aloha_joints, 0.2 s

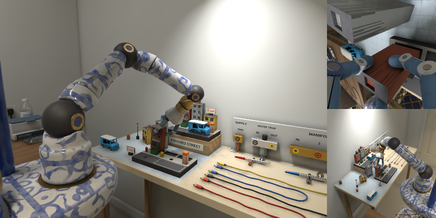R joints -15 51 -47 91 63 94 67, 519 19 917, -13 65 -75, -51 -69 -51, 35, tips 0 -23 146, 20 10 145, -27 16 148. Torso joints 502. Base. Camera -205 -575 1206, 77 61 -19, 62 -78 1
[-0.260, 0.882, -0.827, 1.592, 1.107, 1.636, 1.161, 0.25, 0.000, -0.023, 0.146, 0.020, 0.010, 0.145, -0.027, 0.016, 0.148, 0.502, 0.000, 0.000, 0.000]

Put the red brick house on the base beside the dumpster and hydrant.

[-0.259, 0.882, -0.828, 1.590, 1.106, 1.636, 1.162, 0.15, 0.000, -0.019, 0.145, 0.015, 0.009, 0.143, -0.016, 0.009, 0.144, 0.502, 0.000, 0.000, 0.000]
